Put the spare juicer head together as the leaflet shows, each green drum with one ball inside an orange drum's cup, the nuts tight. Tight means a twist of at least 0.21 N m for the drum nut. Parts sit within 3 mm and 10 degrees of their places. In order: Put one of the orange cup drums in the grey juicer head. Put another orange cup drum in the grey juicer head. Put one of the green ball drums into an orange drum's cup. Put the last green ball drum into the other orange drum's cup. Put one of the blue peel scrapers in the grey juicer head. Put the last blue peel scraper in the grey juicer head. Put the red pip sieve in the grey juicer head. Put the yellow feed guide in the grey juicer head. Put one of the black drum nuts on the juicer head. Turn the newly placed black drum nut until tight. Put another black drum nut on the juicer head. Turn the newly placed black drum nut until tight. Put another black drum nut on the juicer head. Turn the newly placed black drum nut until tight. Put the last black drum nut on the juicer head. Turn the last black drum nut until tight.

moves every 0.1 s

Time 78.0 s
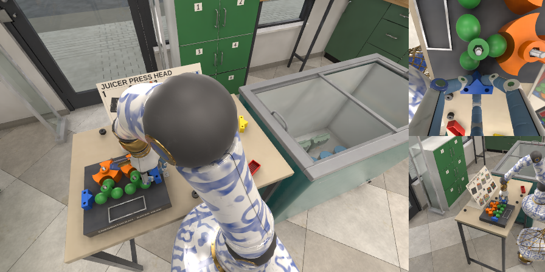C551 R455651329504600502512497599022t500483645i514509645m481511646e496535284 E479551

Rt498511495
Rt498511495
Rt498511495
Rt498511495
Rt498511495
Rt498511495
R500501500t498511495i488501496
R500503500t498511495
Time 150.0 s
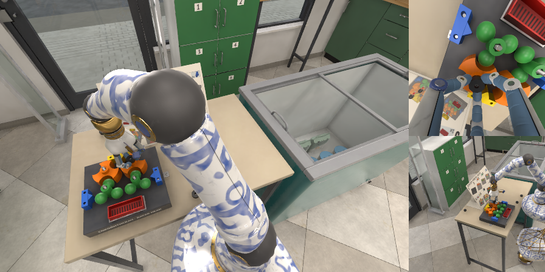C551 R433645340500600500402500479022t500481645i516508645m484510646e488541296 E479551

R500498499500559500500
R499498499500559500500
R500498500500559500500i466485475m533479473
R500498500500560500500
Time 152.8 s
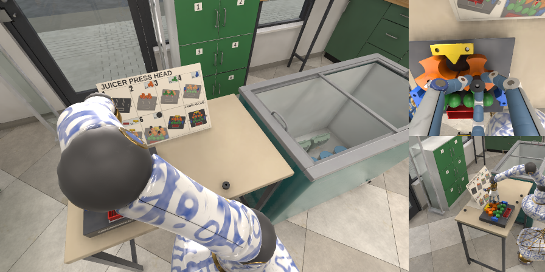C551 R433645341500600500597500477021t500483645i518506646m486513646e472548277 E479551

R500497496500523500500t501524486i458499473
R499497496499523500500t501524486m525465471
R499497496499515500500t501524486i458500472
R499497496500507500500t502523486i457500472m524465470
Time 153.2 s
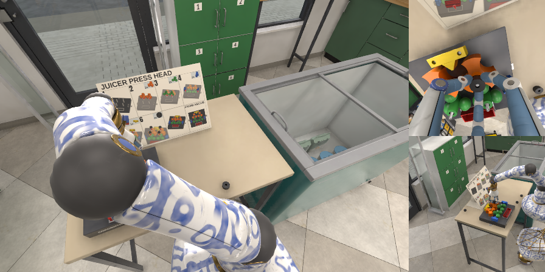C551 R433645341500600500588500453021t500483645i518506646m486513646e470549276 E479551

Rt502523486i457501472m524464470
Rt502523486
Rt502523486
Rt502523486m524464470
Rt501518491i464499479m522471478
Rt500506497i487498495m509491495
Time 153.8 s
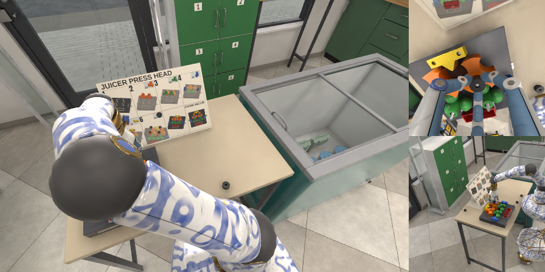C551 R433645341500600501587500451022t500483645i519506646m485512646e470549275 E479551

R499496497t500499500i501500500m500501500
R500496497t500499500i500501500m499501500
R500496498t500499499i499502499m497500500
Rt500498500i499502499m497500500
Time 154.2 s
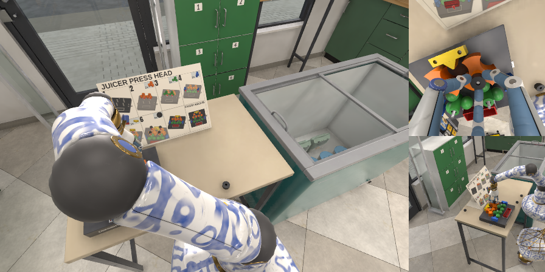C551 R433644340500600501586501450027t500480646i523506647m485514646e471549275 E479551

R500497499t500494500i501505499m494502500
R501492499t500492501i502506499m493502500
R501487499i502507499m494501500
R501485500i501506500m495500501
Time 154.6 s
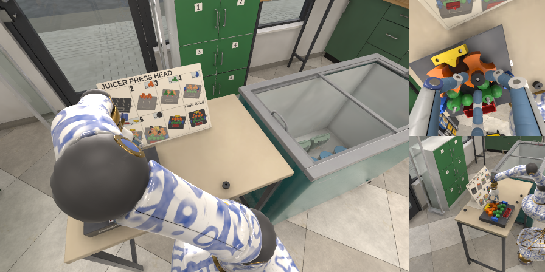C551 R433641340500600500586500450039t500473646i525512646m478515646e472547275 E479551

R500485500i500503501
R500487500
R501491500i499499500
hold
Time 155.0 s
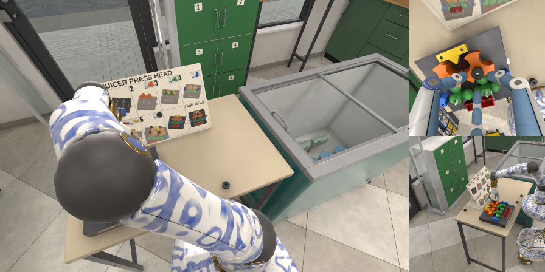C551 R433636340500600500586500450042t500472646i525515647m475514647e474546275 E479551

hold
hold
R500499500
hold
hold
R500500500
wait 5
R500500501
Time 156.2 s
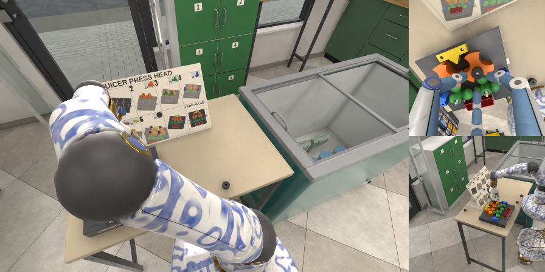C551 R433636340500600500586500450041t500472646i525514646m475514647e474546275 E479551

hold
R500500500
hold
B500502500
B498508500
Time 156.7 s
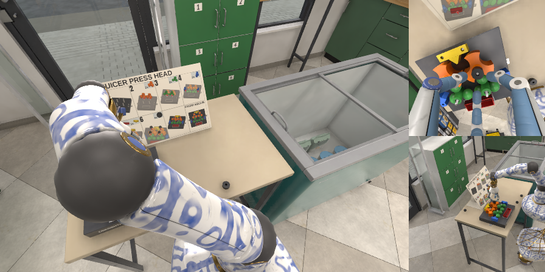C551 R433636340500600500586500450041t500472646i525514646m475514647e474546275 E479551

R500500500 B496518500
B495526500
B494533500
B493536500
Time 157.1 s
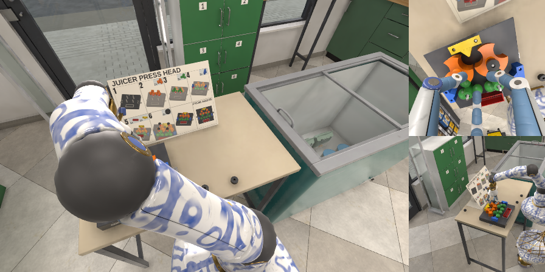C551 R433636340500600500586500450041t500472646i525514646m475514647e475546276 E479551

B492538500
B492537500
B493534500
B495527500
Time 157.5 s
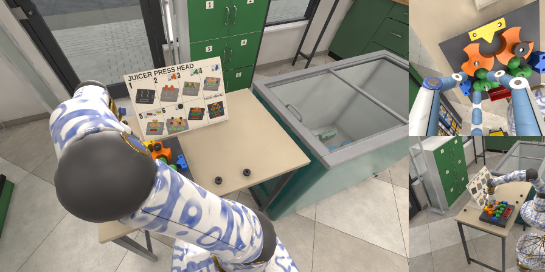C551 R433636340500600500586500450041t500472646i525514646m475514647e476546276 E479551

B497518500
B498509500
B500507500
B502514500
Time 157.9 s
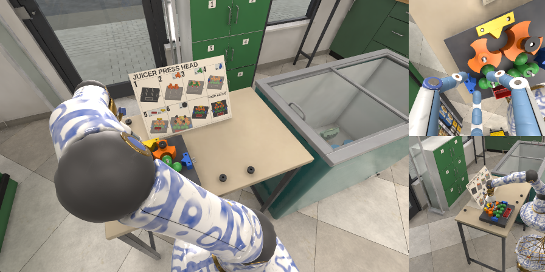C551 R433636340500600500586500450041t500472646i525514646m475514647e473546275 E479551

B505526500
B507536500
B508542499
B508544499
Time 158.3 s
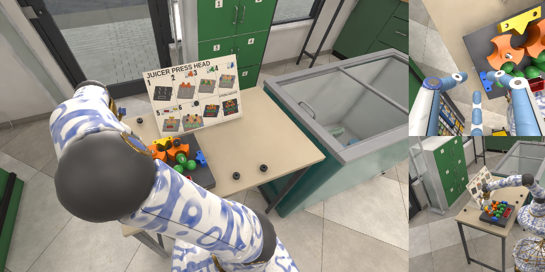C551 R433636340500600500586500450041t500472646i525514646m475514647e476546275 E479551

B508543500
B507536500
B505526500
B502513500
